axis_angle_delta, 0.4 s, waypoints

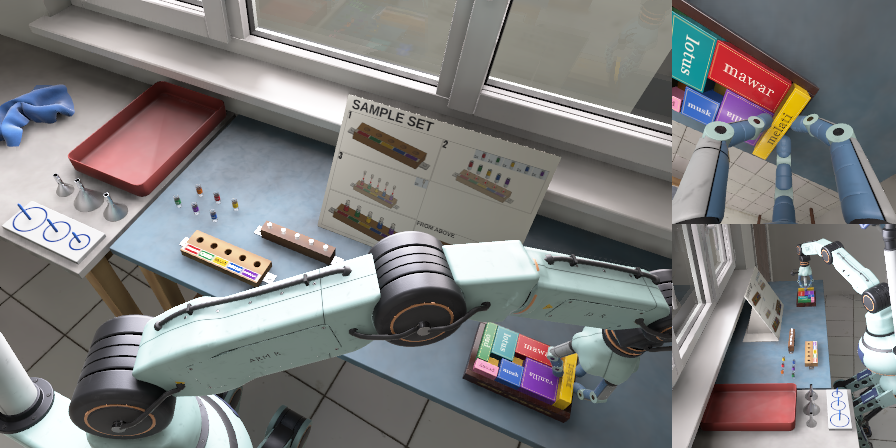R 308 -587 55, -2 4 -100, 0 -100 -4, 22, tips 0 -23 147, 15 9 146, -14 8 146. Base. Camera -130 -317 830, 57 24 -78, 41 -91 2

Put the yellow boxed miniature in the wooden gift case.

position: -0.2 -0.1 0.0; rotation: -0.59 -0.80 -0.01 1.4; gripper: 2.7; thumb: 0.0 -0.3 0.0; index: 0.3 0.2 0.0; middle: -0.3 0.2 0.0
base: 0.0 0.0 0.0
